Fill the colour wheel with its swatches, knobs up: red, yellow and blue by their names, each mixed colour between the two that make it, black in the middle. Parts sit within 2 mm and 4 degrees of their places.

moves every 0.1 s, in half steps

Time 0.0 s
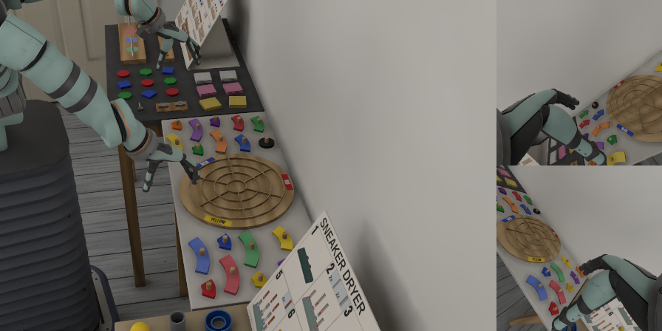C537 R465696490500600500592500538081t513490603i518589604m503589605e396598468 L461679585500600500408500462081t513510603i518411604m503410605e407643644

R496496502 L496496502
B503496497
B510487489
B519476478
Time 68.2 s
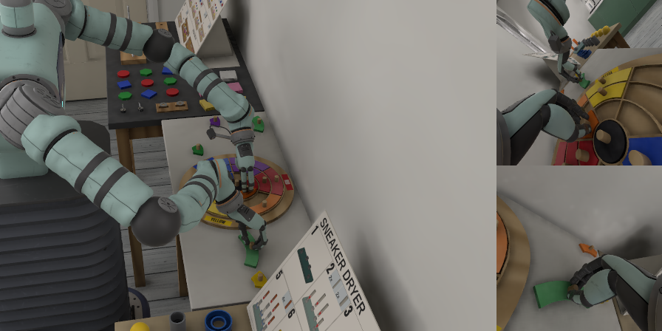C537 R509756508500600499592500460008t512529605i520549606m505550605e462687451 L505753557507599485475517595005t513471604i520453606m505453605e444686626

R498500500t501506498i499497499m500497499 L505504495521500519500i500499500
L500498498511500508500t500502500i500498500m500498500
Lt500503500i500497500m500497500
Ri500497499 Lt500505500i500495500m500494500
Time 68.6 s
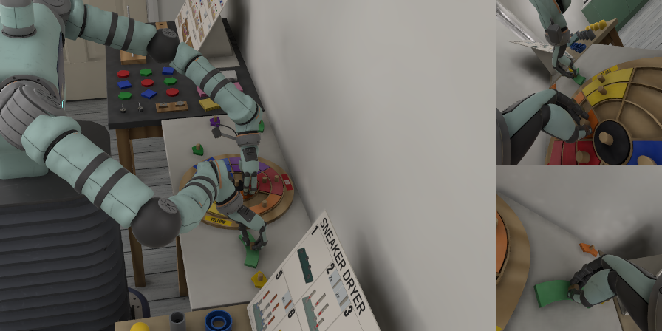C537 R509756508500600499592500460006t513530604i520548605m505549605e462688452 L506754556498600494474505596009t513473604i520451606m505451605e447683619

R498480502 L498484502t500504500i500494500m500494500
R498460500t500504499e507476493 L498472502t500502500
R495444503502494500500 L494462507500498500500e506470520
R492436511500484498500t500503499i499498499 L491458516500496500500
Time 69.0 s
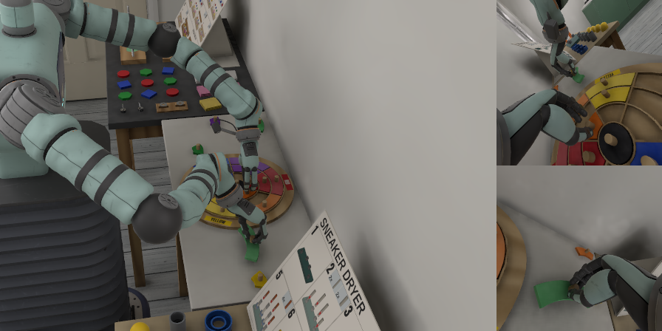C537 R508749508500600500592500462006t513530604i520548605m506549605e463683449 L506749557499600495473505596018t513476604i520445606m505446605e448679622

R483452521500464498500i499498500 L486468536500492500500
R475476532500446498500t500504499 L482482556500490500500
R469492541503430496500t500505499 L477492571500486500500
R464496546503420496500e491478476 L475496583502484500500
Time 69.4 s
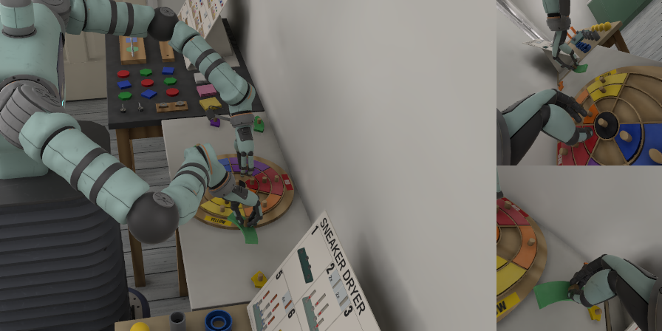C537 R504743515502600501600498500006t512530604i520548606m505549605e461679444 L502745568500600495465505594019t513476604i520445606m505445605e444673635

R462498545503414496500e496472481 L474498585502484500500
R464498546505412497500e499470485 L473498584502484500500e465480560
R464498548506414499500e507468495 L473498584502484502500e464480556
R464496548506414499500e518460510 L474496585500484502500e461484551
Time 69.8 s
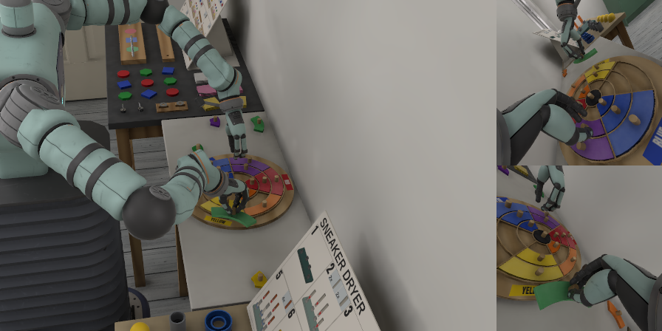C537 R497743524503600504584495554006t512530604i520548606m506549605e462672441 L498745585501600496455504589019t513476604i520445606m505445605e436668649

R464498548506412501500 L475498583500484500500
R464498548507412504500 L475498583502484500500
R466498544507424504500 L477498573502486500500
R474496538506440501500 L480498559502488500500
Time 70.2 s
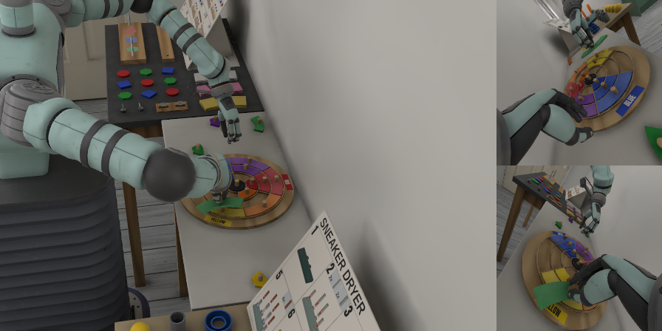C537 R488744536497599510527492596006t512531604i520548606m506549605e471657453 L492745605501600497443503582019t513476604i520445606m505445605e426665660

R484496527504450501500e547376677 L483498552502490502500
R486492528502444500500e523418664 L482498558502488502500
R474494538502426502500e508468638 L477496571502486500500
R464496544501416504500e502504609 L476496579502484500500
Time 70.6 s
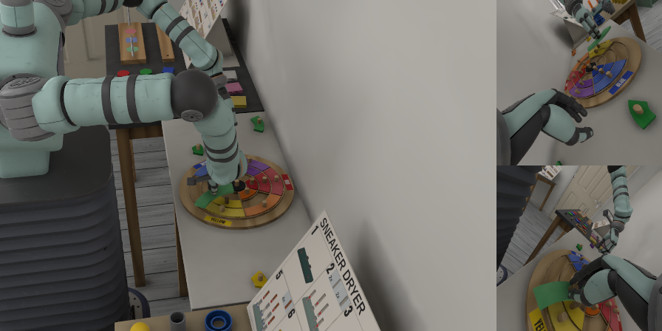C537 R483743544492599510481488598006t512531604i520548606m505549605e478639485 L488745619500600498436502577019t513476604i520445606m505445605e418663666

R462498545501414504500e499526586 L475496581502482500500
R464500546501414504500e497544573 L475498581502484500500
R466502546501416504500e495556566 L476500579502484500500
R471508541499426504500e492566560 L477504571502486500500
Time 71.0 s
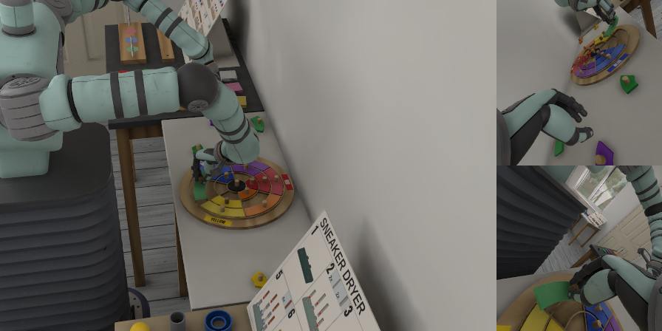C537 R475743554484599503426486565006t512531604i520548606m505549605e477647502 L483746637500600499426501568019t513476604i520445606m505445605e408662671

R475516532499440504500e487566552 L482510558502488500500
R482522519500460502500e488556540 L486514538502492500500
R490522508500480500500e491544523 L492514517500496500500
R493516503500492500500e494530509 L497510504500498500500
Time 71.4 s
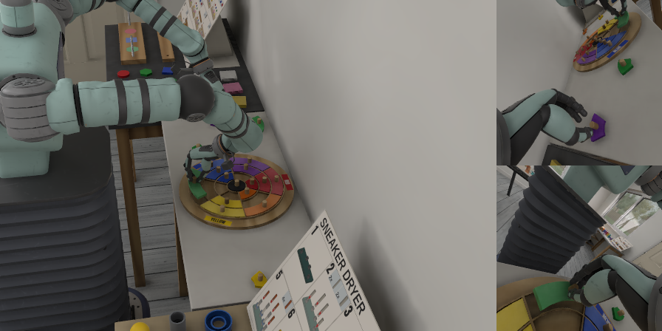C537 R472748559482598496409484538006t512531604i520548606m505549605e475659510 L480749647500600499422500563019t513476604i520445606m505445605e404664673

R498508498e495514505
Re497508504 L498498498
hold
hold
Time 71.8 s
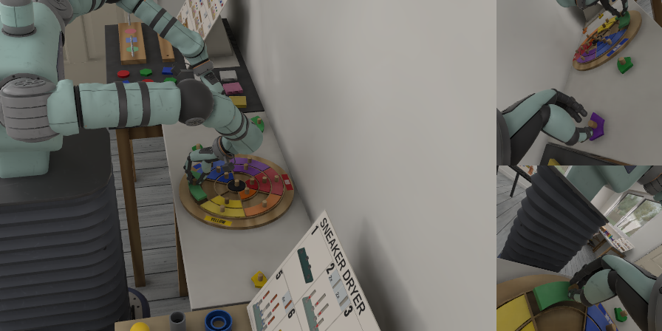C537 R472750559482598496409485537006t512531604i520548606m505549605e474660511 L480750647500600500422500563019t513476604i520445606m505445605e404664672

hold
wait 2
R497498495 L499496494
R497498493
hold
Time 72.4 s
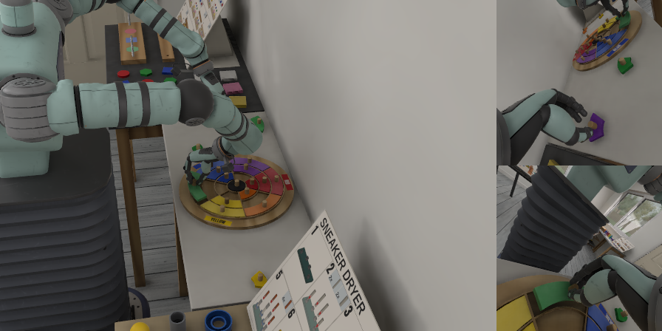C537 R472750559482598496409485538006t512531604i520548606m505549605e474660510 L480750647500600500422500562019t513476604i520445606m505445605e404664672

hold
hold
R503500496501504506500 L501500496
R505504495500508512500 L503506495
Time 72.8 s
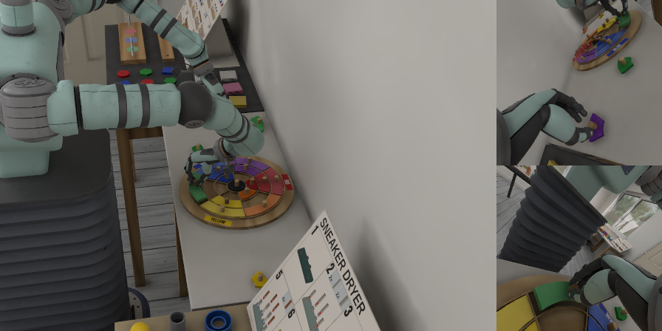C537 R472750558478598496410481540006t512531604i520548606m505549605e474662510 L480751646500600500422500563019t513476604i520445606m505445605e404665672

R503506495 L503514495
R500506498 L501518496t500497500i500505499m501503500
R502504498 L498518500t500495500i500507499m501505500
R504500499501500496500t501503499 L496516497
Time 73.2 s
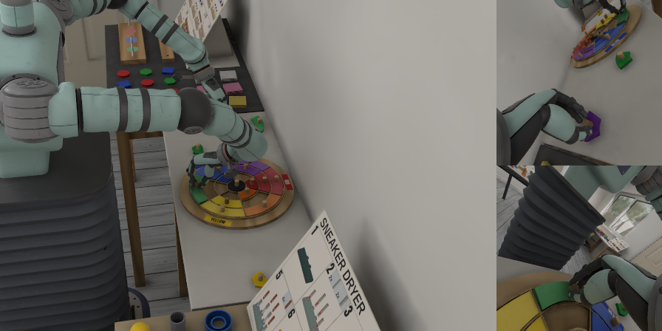C537 R473752558477597496411480541006t512531604i520548606m505549605e474665510 L481755646500600499422500563012t513474604i520450605m506449605e405668671

R496504497504500480500t500501500i500499500m500499500 L498510498t500496500i500504500m500505500
R489506496507500467500t500499500i500501500m500501500 Lt500496500
R489502496505500475500t500498500i500501500m500502500 Lt500497499i499501500m499502499
Rt500498500i500502500m500502500 Lt500496498i499502499
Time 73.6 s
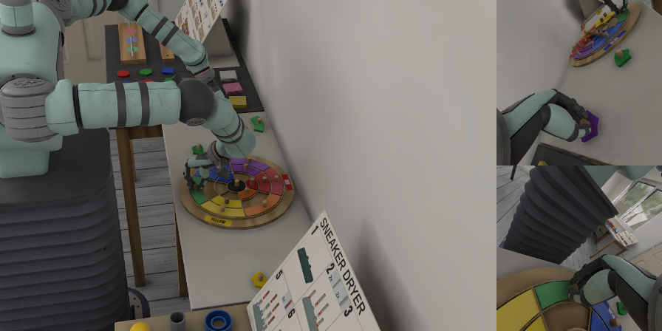C537 R472754558493600500409494540009t512529604i520550606m506550605e475658507 L481756646500600500422500563007t513471604i520452605m505451605e406670671

Rt500497500i500503500m500503500 L498498498t500494498i499503499m500503498
R500494498t500495500i500506500m500505500 L498494498t500495499m500503499
R498484498i500505499m500503500 L498476498t500497500
R499472496i500503499m500502500 L499456496
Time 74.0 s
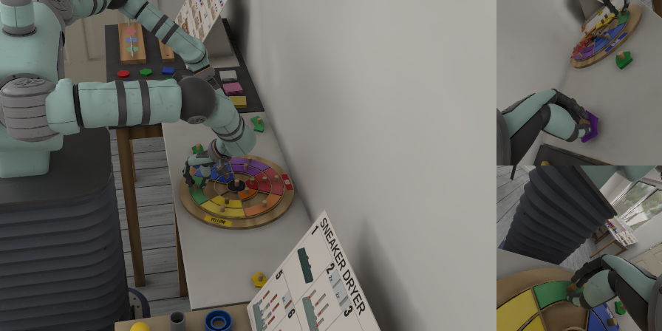C537 R473752558493600500409494540017t512525604i520555606m506555605e476657507 L481753646500600500422500562006t513471604i520453605m505452605e405668671

R502462488500502498500 L500442488500496498500
R509460477501506496500t501499500 L503438476500490498500t500496499m500502500e507444504
R515474464500508498500 L507458465502486498500
R522488453500510498500 L511482457502482498500t500495498
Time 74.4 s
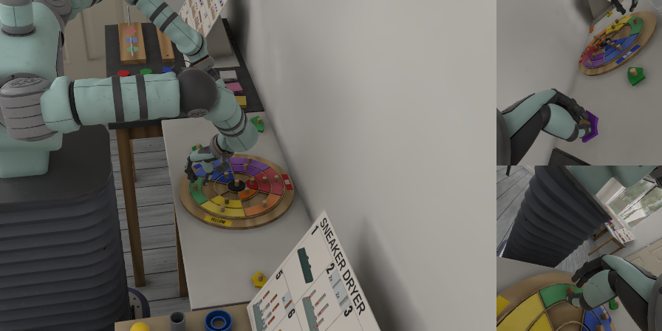C537 R475745554496600500410496544019t513524604i520555605m506555605e477650502 L482744642501600501418501557006t513471605i520453605m505452605e407657672

R523494450501510496500 L514492454500480498500t500494498e547460479
R523496450499510494500 L510494449500480498500m500503498e536482483
R523498450499510496500 L507496446500480498500t500495499e509522496
R525496450499512496500 L508496449501478496500e493550503
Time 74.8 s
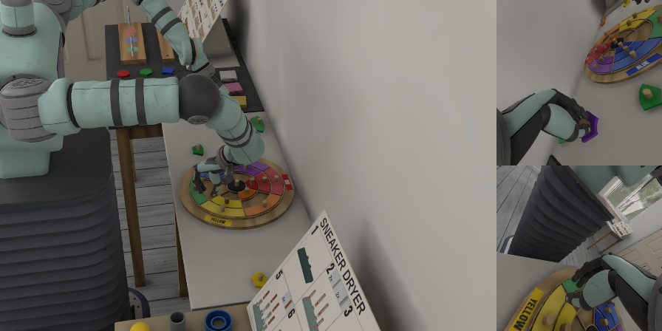C537 R481745542499600501415499552019t513524604i520555605m506555605e478647492 L485744630503600502409502542005t513470604i520453605m505452605e413654669

R525496448499512494500 L512496451501478494500
R532498433497514493500 L517498436501472494500
R544498413498520491500e496500422 L524496415503462495500
R551498398498524489500e492504411 L526496403506456493500
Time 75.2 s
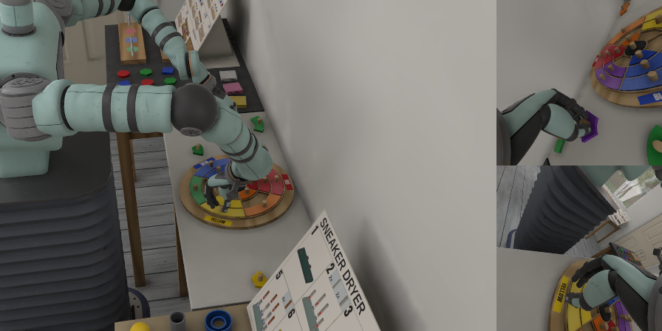C537 R490745525506600499423505563019t513524604i520555605m506555605e478645479 L490744615506600504402505519005t513470604i520453605m505452605e416668667

R552498394498524489500e487506416 L527496397506456493500
R552498396496522491500e482504427 L525496397506456493500
R551498398494524491500 L525498399505456495500
R551498400494524491500e480512441 L526498401507456495500e572552390
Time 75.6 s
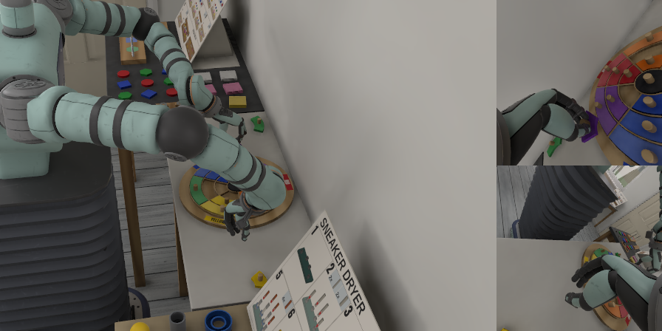C537 R503745502512599494436512576019t513524604i520555605m506555605e474645462 L497743593507599510401509485005t513470604i520453605m505452605e430682651

R551500402496522489500 L524502403507456495500e566546379
R544506413496520491500 L520508412507462495500e549542381
R534512432495516493500 L514518429507472497500e532534396
R521514457495510495500 L509522455504482499500
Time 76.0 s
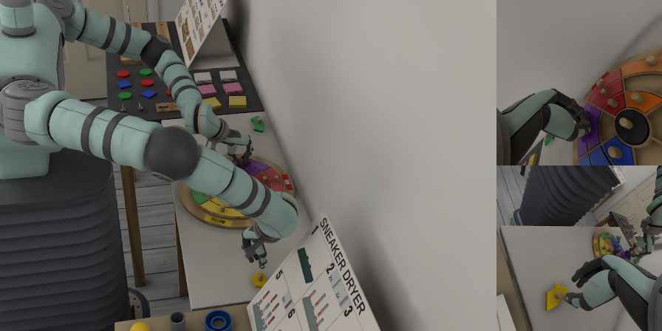C537 R512747485516598490447517583019t513524604i520555605m506555605e471649453 L501746577507598516408512462005t513470604i520453605m505452605e441691626

R508512481496506497500 L502524478502490500500
R501508494 L497516493
L498506500
R497498504
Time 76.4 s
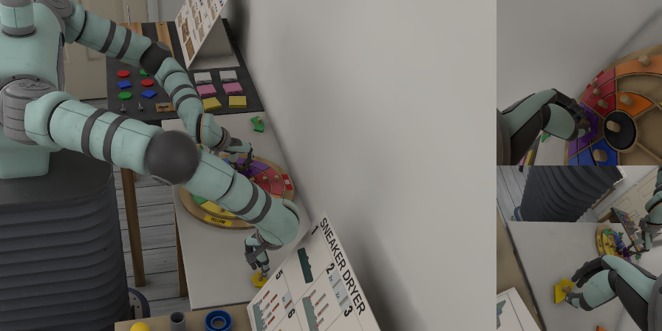C537 R513750482517598489450519584019t513524604i520555605m506555605e471651452 L502750574506598517410512458005t513470604i520453605m505452605e441693621

R498498502
hold
L498498502
hold
hold
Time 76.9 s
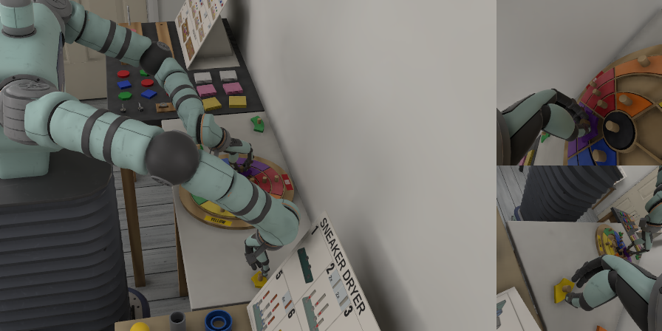C537 R513750482517598489450519584019t513524604i520555605m506555605e471652452 L502750574506598517410512459005t513470604i520453605m505452605e441693620

R497496504
R497496505 L495496505
hold
R497494504 L497498504
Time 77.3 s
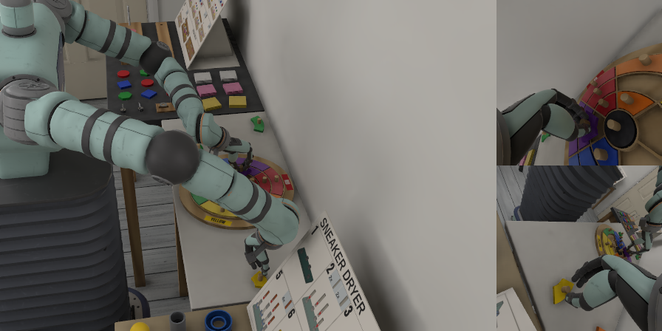C537 R513750483517598489450519584019t513524604i520555605m506555605e471651453 L501750574506598517410512459005t513470604i520453605m505452605e441694621

hold
hold
R498502502 L500502500500506498500
R498508502 L502508498498512498500
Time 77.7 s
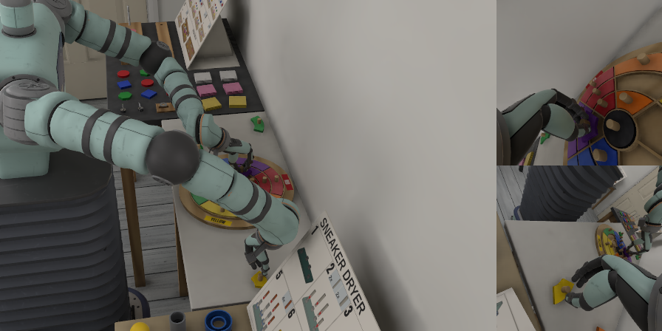C537 R513751483517598489450519584019t513524604i520555605m506555605e471652453 L502751574507598517409513461005t513470604i520453605m505452605e441693621

R498512502 L500510500498508500500
R498516500t500503500i500498500m500497500 L498508500m500502499
R498518500t500505500i500496500m500495500 L496504497
R498518502m500495500 L495500495496500501500t500496499i500501500m500501500
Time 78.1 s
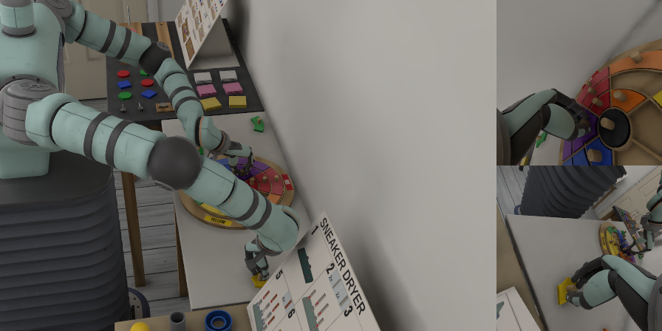C537 R513755483517598489450518584013t513527604i520553605m506552605e471655454 L502753573507598516408513463005t513470604i520453605m505452605e441694621

R498510502t500504500i500496500m500495500 L498502502480500506500t500499500m500501500
R498502502t500504500i500496500 L502506513467500512500t500501500i500499500m500499500
Rt500501500i499500500m500499500 L500504510476500507500t500502500
Rt500504499i499499500m500498499 L499500504491500502500t500502500i500497500m500498500
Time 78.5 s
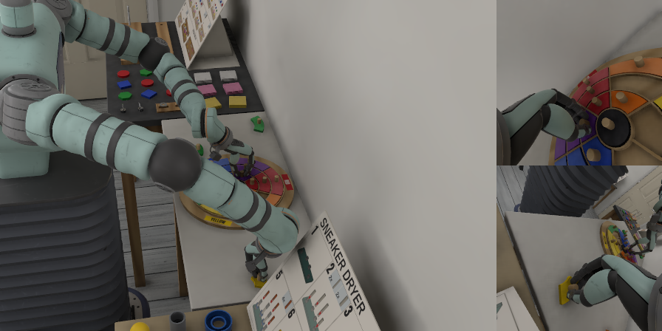C537 R513756483517598489450519584008t513529605i520550605m506549606e472657454 L502754574502600500407501462008t512472605i520452605m505451605e439693626

L498496502t500502500i500497500m500497500
R498494500t500505499i500497500m500497499 L498492502t500504500i500495500m500495500
R498476500i500497499 L498482502i500495500
R497456504500502500500t500505499 L499470504m500497500e507484507
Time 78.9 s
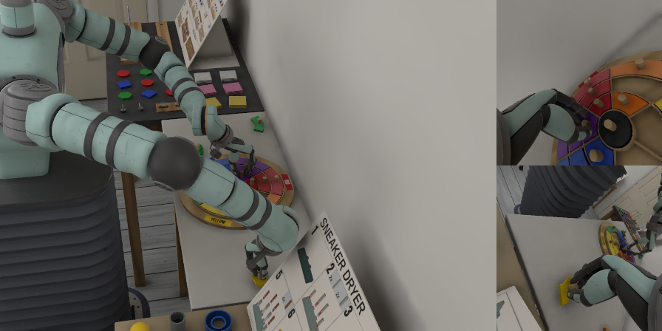C537 R513753483517598489450519585006t513530605i520549605m506548605e471655453 L502752574501600499407501462016t512476605i520446605m506446605e439693627

R493442513500508500500m499497499 L500460512500498500500e507478514
R491438525502520498500 L500458522500496500500e505480517
R486458546502540498500 L505470544500490500500e497484526
R482480570504560499500t500505498 L509486567500484500500e490490531
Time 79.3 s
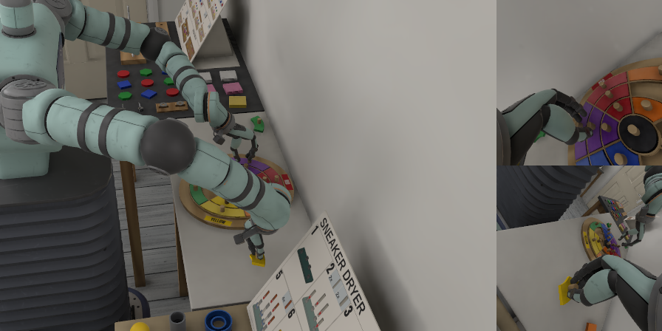C537 R511744490515598486471518594005t513530605i520550605m505547605e470645451 L503745582501600500410501457018t512476605i520445605m506445605e440689632

R478492587504574499500 L513496584500480500500e485490536
R474496599505582497500 L514498593500476500500e485490536
R471496602505586495500 L515498597500476500500e485490534
R471496600505588495500 L514496599500476500500e485490532
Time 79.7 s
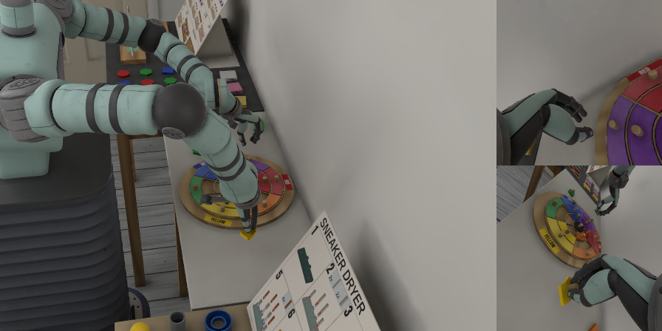C537 R506743512507598482533515593005t513531604i520550605m505547605e473635464 L507745602501600499419501442018t512476605i520445605m506445605e436686640

R474496599504588493500e520468641 L514496599500476500500e486488528
R476496599502588492500e509488637 L513498597502476500500
R476498597500588492500e503506617 L513496595502478500500
R474498595497586493500e500530602 L516496593500478500500
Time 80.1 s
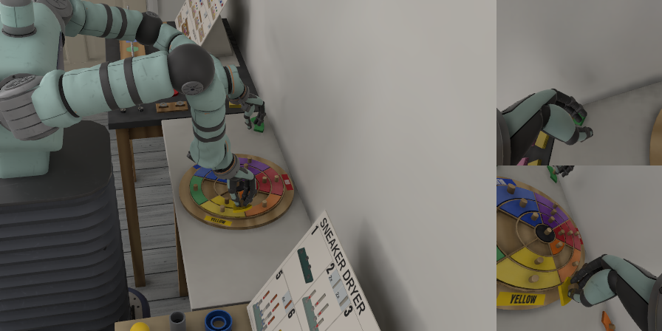C537 R501743533500598481585510552005t513531604i520550605m505547605e476631492 L511745624500600500430500428018t512476605i520445605m506445605e433684646

R472502594497586493500e498546587 L516498593500476500500
R471506592495582495500e496562581 L513500586502478500500
R474514576495568497500e487560581 L512506572502482500500
R480520559496552497500e481548574 L509512555502486500500
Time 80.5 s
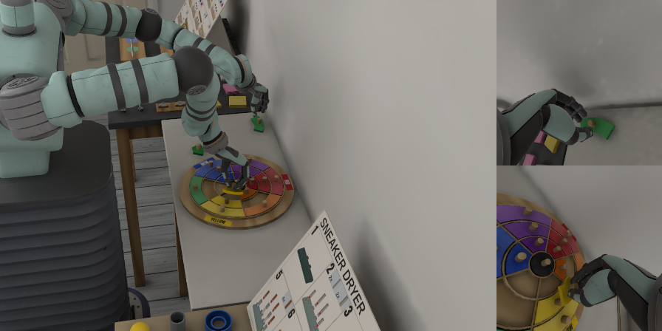C537 R496745551492598480600508497004t513531604i520550605m505546605e474642510 L514747642500600500442499418018t512476605i520445605m506445605e432682648

R485522536500532498500e488546547 L502514531502492498500
R491520514500514498500e497538514 L500512512500496498500
R497512504e502528498 L500506502
Re504518493
